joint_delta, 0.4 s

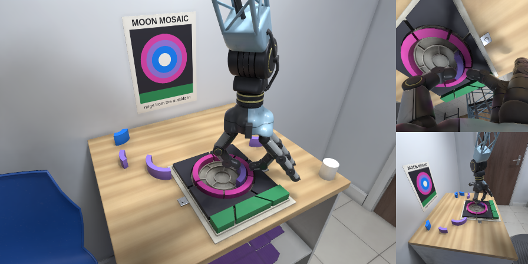R joints -26 47 -38 121 49 36 69, 574 -46 51, -11 1 -99, -46 -89 4, 19, tips 0 -24 158, 30 117 163, 0 19 160, -30 117 163. Torso joints 530. Base. Camera 161 209 470, 80 -25 -55, -30 -95 -1

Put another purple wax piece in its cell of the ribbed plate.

R520518464455521540601518t500492500i500508493m500510500r500507494
